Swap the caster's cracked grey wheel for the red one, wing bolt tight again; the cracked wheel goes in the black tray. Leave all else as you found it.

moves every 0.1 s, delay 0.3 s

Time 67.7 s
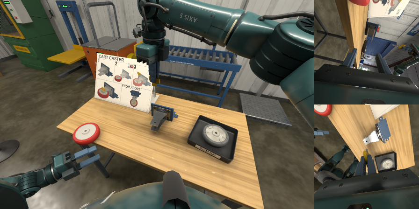C542 R496561350501600500558500581007e554519305 L433623315580510559509400504056e366553252 E506542

R500531500 L458513513502484498500
R500530500 L462512512501485498500
R500529500 L468510511501487498500
R500527500 L478507508501491499500
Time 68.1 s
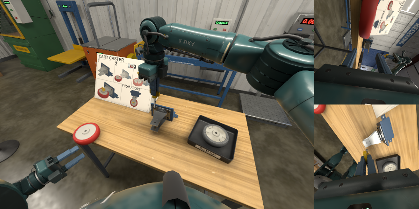C542 R496575350501600500558500581007e556526306 L412627319565503576503400502056e366556251 E506542

R500523501 L487504504500494500500
R500519500 L494502502500497500500
R500514500
R501510500 L500500500
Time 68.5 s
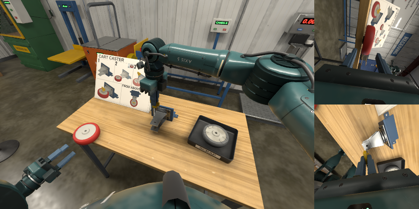C542 R496588350501600500558500581007e557533307 L398632323550500587501400500056e368561250 E506542

R501505500
R500502500
hold
hold
